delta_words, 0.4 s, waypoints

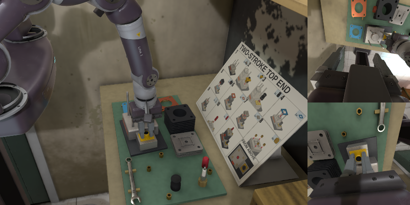R -25 606 674, 0 100 0, -96 0 -29, 20. L -86 376 853, 0 100 0, 21 0 -98, 94. Base. Camera 677, 0 58 81, 100 0 0

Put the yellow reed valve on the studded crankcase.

R left 1 down 2 tipaway 0 open 12 L right 0 B500500500
